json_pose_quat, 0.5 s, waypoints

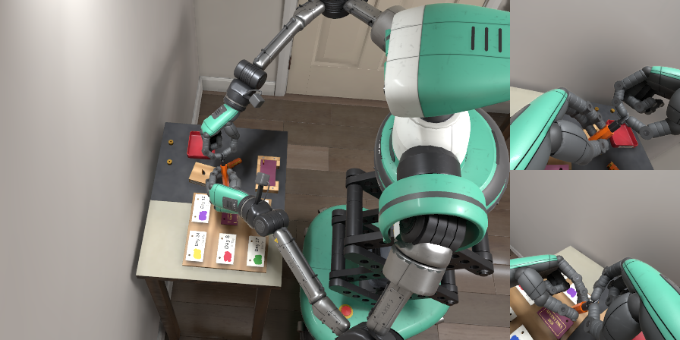R 506 -27 850, -19 46 -87, 91 42 2, 0, tips 17 35 106, 20 53 108, 7 44 67, -10 40 60, -21 39 54. L 497 0 821, 15 -87 -46, -98 -17 0, 10, tips 16 -31 126, 24 -57 126, 5 -56 126, -10 -43 57, -21 -39 54. Base. Camera 381 687 1988, 3 -52 -85, -99 -11 4
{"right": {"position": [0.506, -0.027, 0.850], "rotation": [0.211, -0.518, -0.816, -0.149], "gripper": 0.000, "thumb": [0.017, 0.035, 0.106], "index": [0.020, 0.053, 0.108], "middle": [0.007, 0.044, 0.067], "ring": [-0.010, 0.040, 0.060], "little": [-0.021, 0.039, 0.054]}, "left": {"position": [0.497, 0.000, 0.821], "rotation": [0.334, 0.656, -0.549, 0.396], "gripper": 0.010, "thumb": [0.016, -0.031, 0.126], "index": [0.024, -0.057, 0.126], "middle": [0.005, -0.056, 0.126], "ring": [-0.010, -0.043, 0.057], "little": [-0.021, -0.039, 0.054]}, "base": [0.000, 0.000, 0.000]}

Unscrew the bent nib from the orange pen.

{"right": {"position": [0.509, -0.024, 0.851], "rotation": [0.146, -0.210, -0.943, -0.215], "thumb": [0.019, 0.046, 0.101], "index": [0.021, 0.042, 0.102], "middle": [0.007, 0.044, 0.063], "ring": [-0.010, 0.041, 0.057], "little": [-0.021, 0.041, 0.052]}, "left": {"position": [0.497, 0.001, 0.820], "gripper": 0.000, "thumb": [0.017, -0.056, 0.117], "index": [0.021, -0.047, 0.122], "middle": [0.005, -0.044, 0.119], "ring": [-0.010, -0.042, 0.057]}}
